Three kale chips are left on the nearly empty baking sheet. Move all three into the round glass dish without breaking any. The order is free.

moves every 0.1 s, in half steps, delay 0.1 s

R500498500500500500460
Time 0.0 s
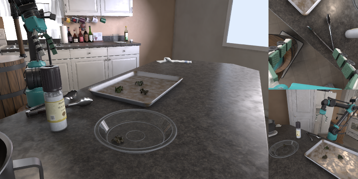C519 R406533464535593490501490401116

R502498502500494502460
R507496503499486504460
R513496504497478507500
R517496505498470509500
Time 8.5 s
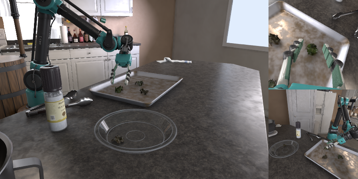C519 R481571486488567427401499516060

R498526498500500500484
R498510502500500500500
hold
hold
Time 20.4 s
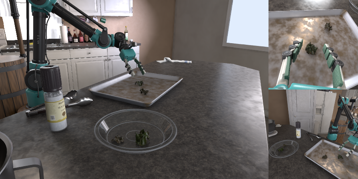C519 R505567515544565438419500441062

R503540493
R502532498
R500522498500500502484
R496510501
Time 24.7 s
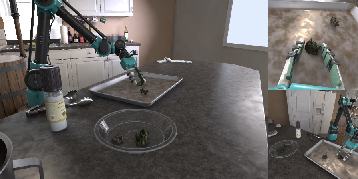C519 R506578514546566440422499438051

R496496501
hold
hold
hold
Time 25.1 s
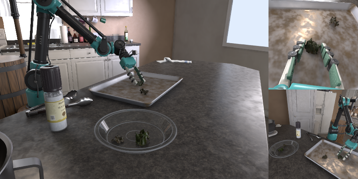C519 R505578514547566441422499437047

hold
hold
R500498500500498500504
hold
R498496500
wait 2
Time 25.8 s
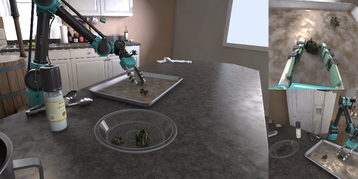C519 R506578514547566441423499437047

hold
hold
R500500498500494498500
R500500498500492498496
R496498499500494500500
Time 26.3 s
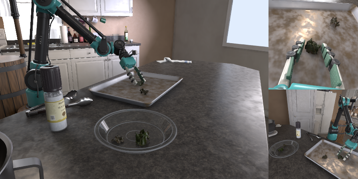C519 R506578514548565442424499435051

R496496503
hold
hold
hold
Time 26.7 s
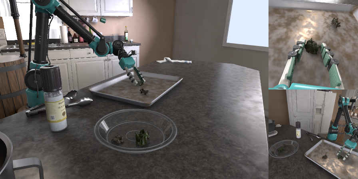C519 R505578514550565443425499433047

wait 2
R499470492
R496444480
R493438449500502500500
R489448417500504500500
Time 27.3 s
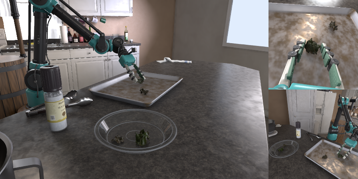C519 R505572512550565443425499434047

R487458399500506498500
R486468393500506498500
R486478391498506498500
R486484389498508498500
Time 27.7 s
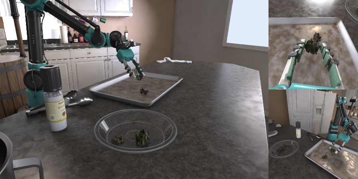C519 R503563492548566442423499436047

R487488388498508500500
R487490388498508500500
R486492389498510500500
R486494389498510498500
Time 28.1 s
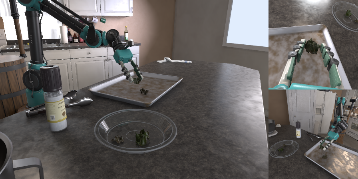C519 R500561468544566439420499440047

R487496388498510498500
R487498388498510500500
R487500388498510500500
R487502388500508500500
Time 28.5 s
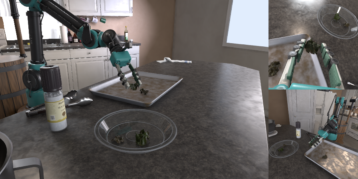C519 R498560444540566436416499446047

R486502389500508500500
R486504389498508500500
R488506390498508500500
R488508390498508500500
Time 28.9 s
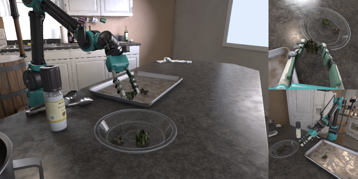C519 R495561420536566434413499451047

R488510390498508500500
R487510397498506498500
R490510414
R493508438498504500500
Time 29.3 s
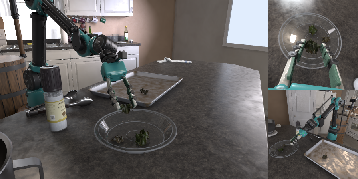C519 R492564396533566432410499455047

R496504468
hold
R498498502500500500500
hold
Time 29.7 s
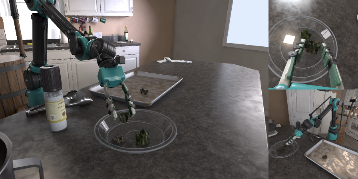C519 R491566387532565431410499457047

R498496502
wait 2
R499496504
R499494504
hold
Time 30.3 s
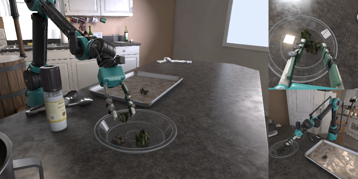C519 R491565388532566432410499457047

R500496502
hold
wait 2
R499512506
R498528509
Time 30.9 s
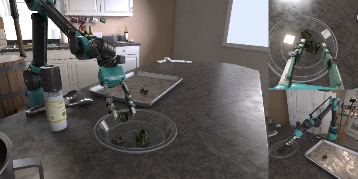C519 R491566388532566432410499457047

R498534509
R499532506
R499524504
R498518502
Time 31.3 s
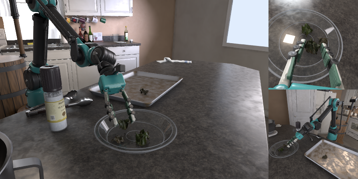C519 R491573389532565431410499457047

R498514502
R500510502500500500509
hold
hold
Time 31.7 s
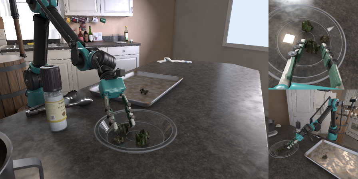C519 R491577389532565431410499457047

R498496502
hold
hold
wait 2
R498472502
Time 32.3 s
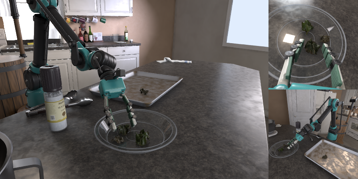C519 R491577389532565431410499457056

R501448508500500500504
R506436533500502500500
R514436563500506500500
R518450588498510498500
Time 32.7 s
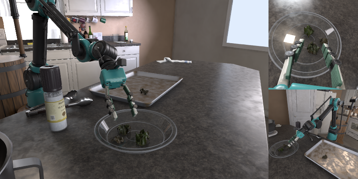C519 R492567394531566431409499458056

R522468600498512498500
R522482606498516498500
R522490608500518500500
R524496607500518500500
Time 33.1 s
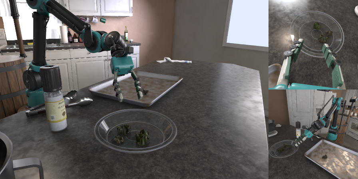C519 R497561415524565428405499468060

R524500607500520500500
R524502607500520500500
R524504607500520500500
R522506606500520500500
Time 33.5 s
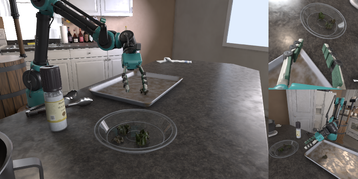C519 R502561438514564425402499481060

R522508606500520500500
R524510605502520500500
R524510607502518500500
R524510605500516500500
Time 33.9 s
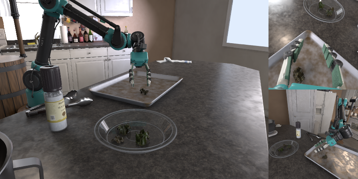C519 R508563461503564423400500496060

R522512600500514500500
R517510582502510500500
R513508561502506500500
R506504531
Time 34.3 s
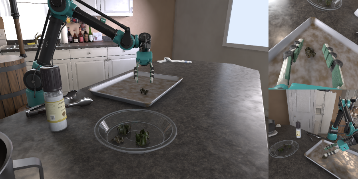C519 R512565480497564423400500505060

R502502510
R498498500
hold
hold
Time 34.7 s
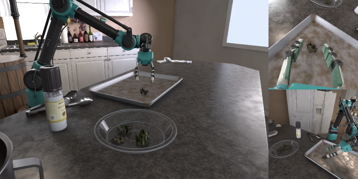C519 R513566483496564423400500505060

hold
R498498498
R497500494
hold
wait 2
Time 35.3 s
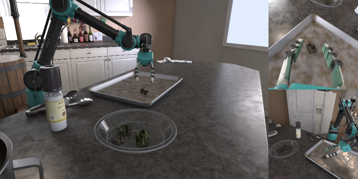C519 R513566482496564423400500505060

R498516490500504500500
R497536482500506500500
R499542482500506500500
R498540490500504500500
R497532496500504500500
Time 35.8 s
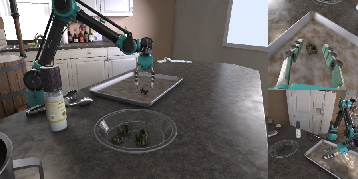C519 R512572479494564423400500509060

R498522500500502500484
R498510502
R498500502
hold
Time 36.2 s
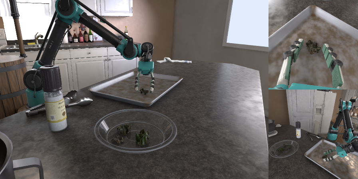C519 R512578479492564423401500510060

hold
R498496500
hold
hold
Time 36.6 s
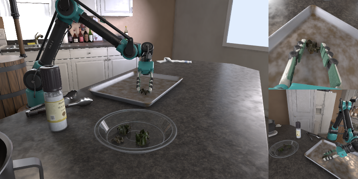C519 R512578479492564424401500510044

hold
hold
hold
R498496502
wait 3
R499470494
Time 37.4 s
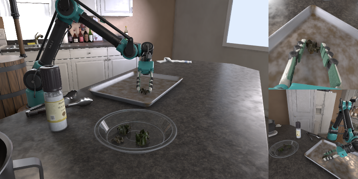C519 R512578479492564424401500510044

R499442484
R495434452
R496440421
R498454399
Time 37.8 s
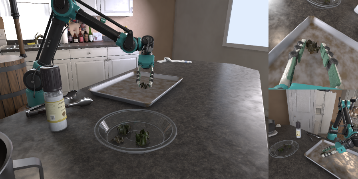C519 R512567472492564424401500510044

R498468392
R496478389
R496484389498498500500
R498490389
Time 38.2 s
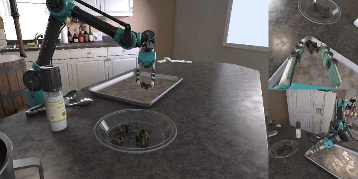C519 R512561449492565424401500510044

R497494387500498498500
R497498387500498498500
R498502389
R498506389498498500500
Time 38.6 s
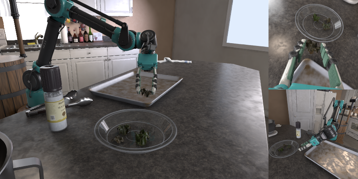C519 R512561425493565424400500509044

R498508389
R498510391
R499514396498498498500
R498514415
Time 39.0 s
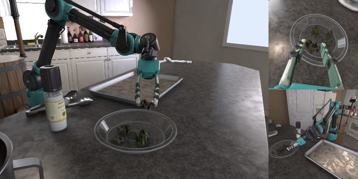C519 R511563401493565424400500509044

R499512437
R498506468
hold
hold
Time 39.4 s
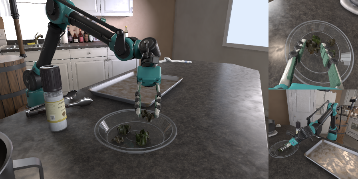C519 R511566389494564424400500508044

hold
hold
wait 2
R501496504
hold
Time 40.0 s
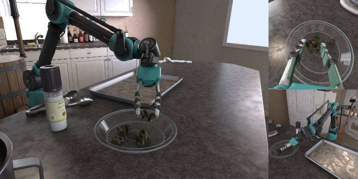C519 R511566389494564423400500508044

hold
R498496502
hold
R498504502
R498520502
R498532502
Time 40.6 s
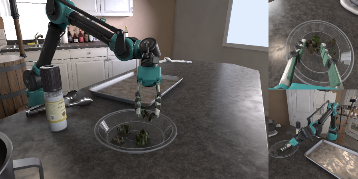C519 R511566390494564423400500508044

R498532502
R498526500
R498522500
R498516502
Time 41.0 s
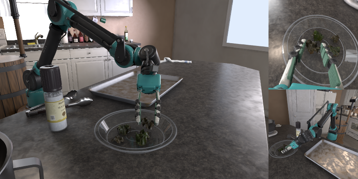C519 R511573390494564423400500508044

R498510502
R498504502502500500509
R498500502
R498498502500500500500
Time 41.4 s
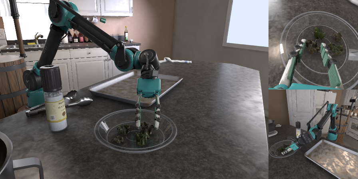C519 R511577390494564424400500508044

hold
hold
hold
hold
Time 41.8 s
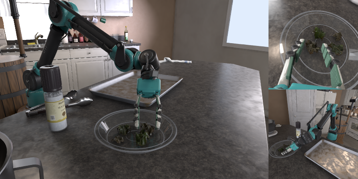C519 R511577390494564424400500508053

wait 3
R498496500
hold
R498496500
hold
hold
R499472504
R499446508500500500533
R500422520
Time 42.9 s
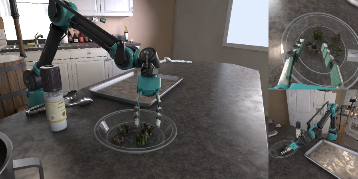C519 R511573390494564424400500508053

R500410535
R501410549
R502420557
R504442552
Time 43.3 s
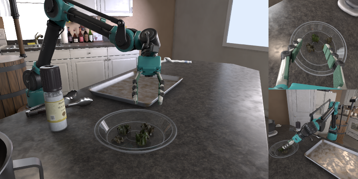C519 R512556398494565424400500508072

R501462540
R500480522
hold
hold
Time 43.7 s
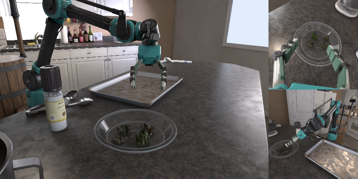C519 R512549404494564424400500508086

hold
hold
hold
hold
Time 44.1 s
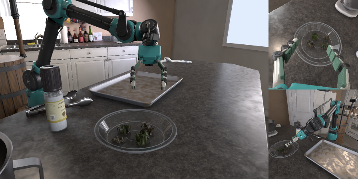C519 R512549404494564424400500508086

hold
hold
hold
hold
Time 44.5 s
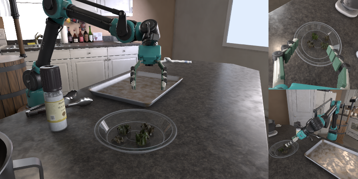C519 R512549404494564424400500508086

done
